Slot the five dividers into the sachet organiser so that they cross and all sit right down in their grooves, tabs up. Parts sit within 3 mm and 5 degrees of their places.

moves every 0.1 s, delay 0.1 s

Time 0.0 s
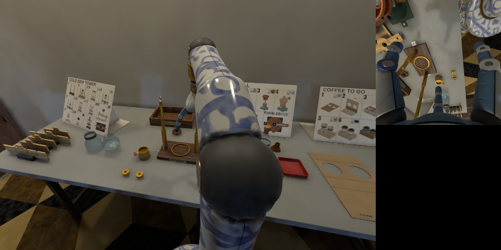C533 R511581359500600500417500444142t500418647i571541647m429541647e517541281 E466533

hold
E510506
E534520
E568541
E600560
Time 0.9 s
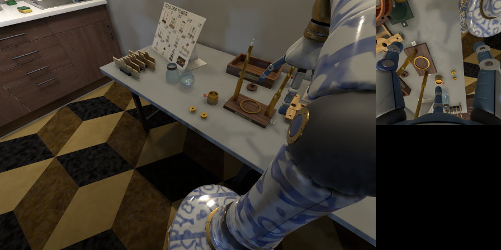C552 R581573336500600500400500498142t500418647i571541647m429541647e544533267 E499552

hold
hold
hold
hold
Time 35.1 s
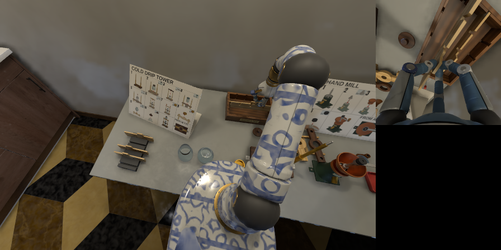C560 R600671381499600500515500599001t500489646i505505644m495505645e569566319 E512560

R500514500
R499512499
R500513500
R501515500
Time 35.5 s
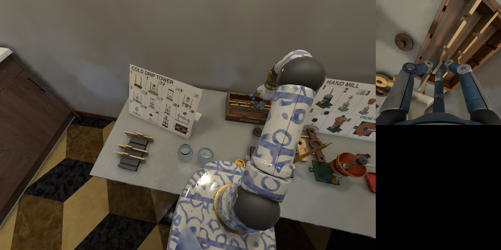C560 R600678381497600498514502599001t500489646i505505644m495505645e571570321 E512560

R500518500
R500519500
R500519500
R500515500
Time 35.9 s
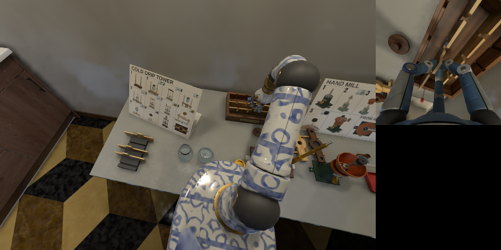C560 R600686381497600498514502599001t500489646i505505644m495505645e572575323 E512560

R500509500
R500504499
hold
hold
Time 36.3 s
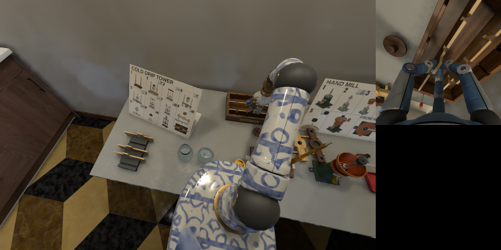C560 R600689381497600498514502599001t500489646i505505644m495505645e573577324 E512560

Rt500517490i482488486m519487485
R500500500t500506497i493496496m507495496
Rt500499500i501500500m499500500
Rt500499500i501501500m499501500
Rt500499500i501501500m499501500
Rt500498499i502501499m498501499
Rt500494500i505502500m494503500
Rt500491500i508503501m491504501
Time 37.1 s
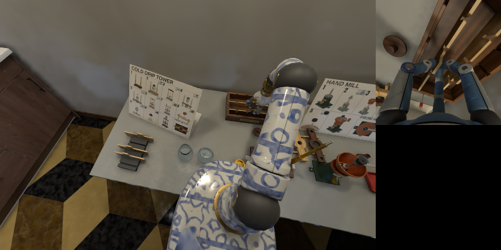C560 R600689381497600498514502599007t500486646i507507645m493507645e573577324 E512560

Rt500494501i508503502m491503502
Ri507502502
R500498500
R500490500t500501500m498501500
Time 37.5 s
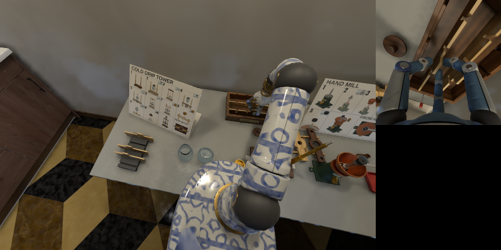C560 R600689381497600498514502599023t500478647i515510646m484510647e573577324 E512560

R500480499
R497466497m499500500
R490456494
R474466486499501500500
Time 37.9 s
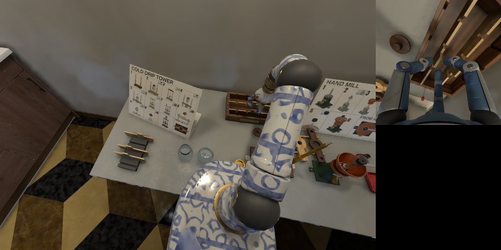C560 R599681381497600499514502599025t500479647i517510646m482511647e571572321 E512560

R459483477499501500500
R448494472
R443498470500501500500
R441500470
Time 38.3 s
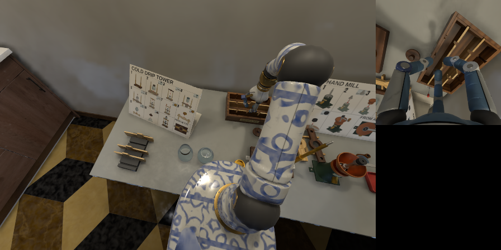C560 R584671372498600499515501599025t500479647i517510646m482510647e562558314 E512560

R440500471499501500500
R440500472
R440500473499501500500
R439500474
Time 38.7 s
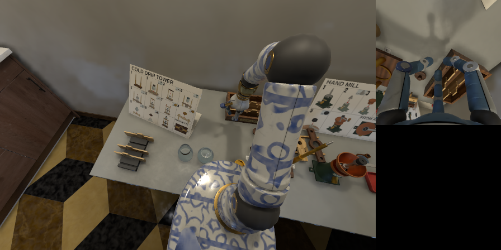C560 R559671360499600499517501599025t500479647i517510646m482510647e549549306 E512560

R439500475500501500500
R440500477
R440500478499501501500
R440500479499501501500
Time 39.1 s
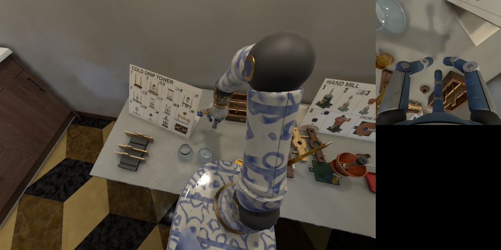C560 R532672349499600500518500598025t500479647i517510646m482510647e537544299 E512560

R439500480500501500500
R437499480500501500500
R437499481
R438500483500501500500
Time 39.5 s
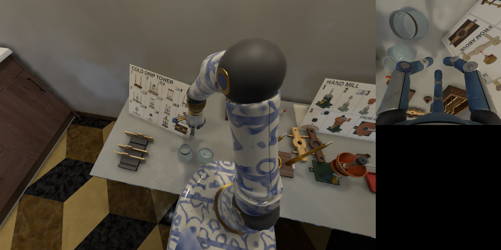C560 R506671340499600500520500598025t500479647i517510646m482510647e524544294 E512560

R437500484
R436500485
R436500486500501501500
R436504487e465517492
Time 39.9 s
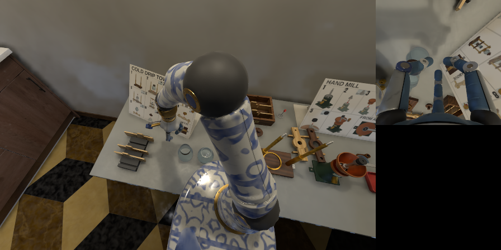C560 R479671333500600500521500598025t500479647i517510646m482510647e511547290 E512560

R437509488500501501500
R436518489
R435526491501501500500
R437521492
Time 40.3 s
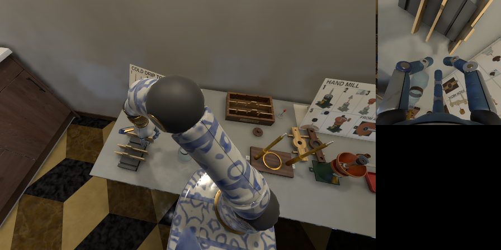C560 R452675327500600499523501597025t500479647i517510646m482510647e495556288 E512560

R443511493
R461503496500501502500
R478501499
R491500501
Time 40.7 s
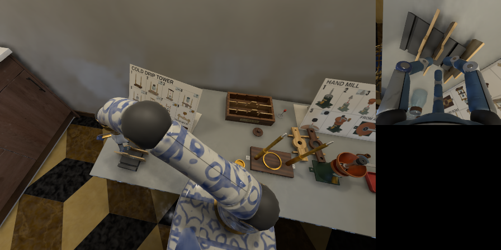C560 R429681323501600500524500597025t500479647i518510646m482510647e482570287 E512560

hold
hold
hold
hold
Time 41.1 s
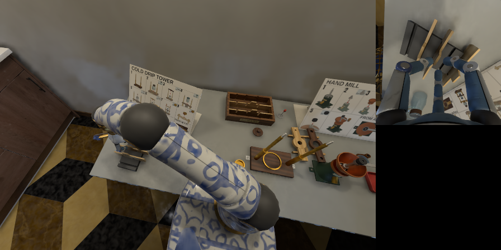C560 R426681323500600500524500597025t500479647i518510646m482510647e481571287 E512560

R500505500
R500511500
R500514500
R500514500t500503500i498499500m503499500
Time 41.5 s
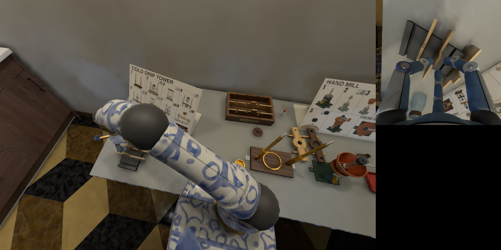C560 R426684324500600500524500597025t500479647i518510646m482510647e481573287 E512560

R501511499t500505500i496498500m505497500
R500507500t500505500
R500502500t500505500i496498500m505497500
Rt500505500i496498500m505497500
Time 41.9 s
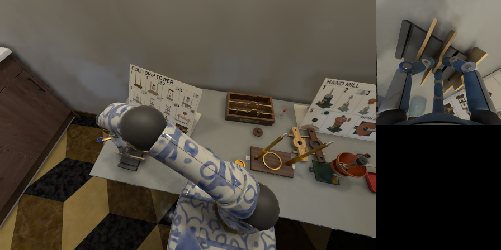C560 R426688323500600500524500597018t500483647i515509647m485508647e480575288 E512560

Rt500505500i496498500m505497500
Rt500505500i496497500m505497500
Rt500499500i496497500m506496499
Rt500499499i500499500m506496499
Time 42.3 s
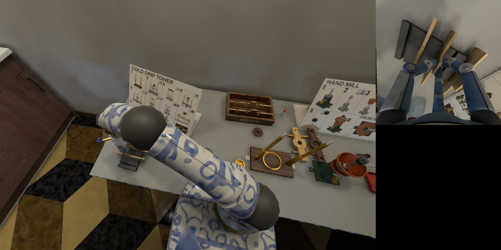C560 R426688323500600500524500597010t500487647i511507647m490507648e480575288 E512560

Rt500506497i495496497m506495496
Rt500517492i484491489m516490488
Rt500525486i474485480m524485478
Rt500526484i473484478m526482476
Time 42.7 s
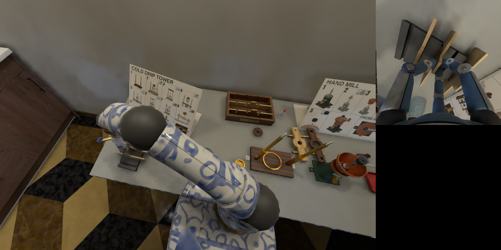C560 R426689323500600500524500597004t500488647i508505646m495505646e480575288 E512560

R500498500m525482477
R500490500
R500479500m525483477
R502462500501499499500
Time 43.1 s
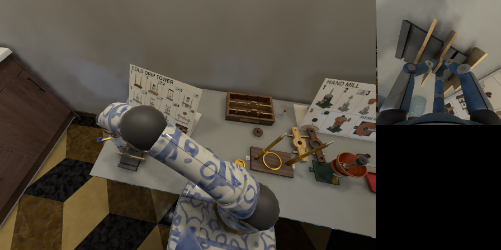C560 R426687323500600500524500597001t500489646i506505645m496505645e480574288 E512560

R506448501500498499500
R520441504500494500500
R537442508500489500500
R552456511500485499500
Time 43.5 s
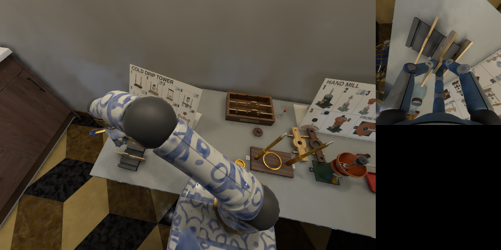C560 R430667324499600501520499598001t500489646i506505645m496505645e488562284 E512560

R562471514499482499500
R566486516499481499500
R566495518500481499500
R564499518500481499500
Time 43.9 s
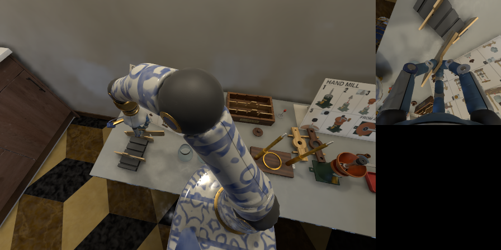C560 R454654330499600501495499600001t500489646i506505645m496505645e506547284 E512560

R565500520500481499500
R565500522499480499500
R563499522499481499500
R562499524500481499500
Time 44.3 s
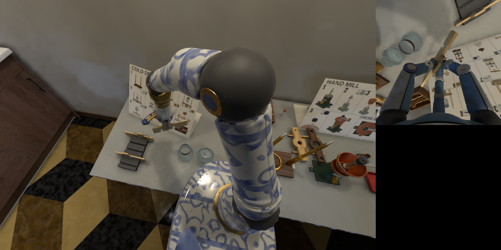C560 R481653339499600500467499595001t500489646i506505645m496505645e520541286 E512560

R562500525500481499500
R560500527500481499500
R560500528500481499500
R560499529501480499500
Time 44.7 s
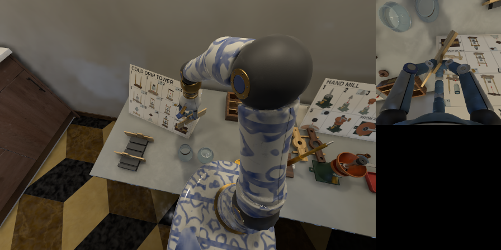C560 R507653350499600500443500582001t500489646i506505645m496505645e531540290 E512560

R558499530501481499500
R557500531500481499500e518509518
R557500532500481500500
R557500534501481500500
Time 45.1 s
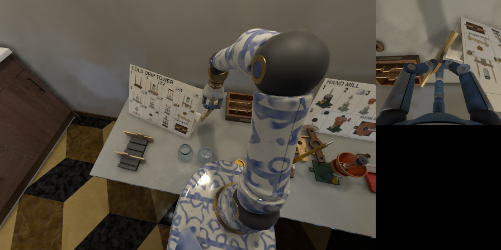C560 R532653363500600500422500562001t500489646i506505645m496505645e540543297 E512560

R558500535501481499500
R556500536501481499500
R555500537501481500500
R550503536501482500500
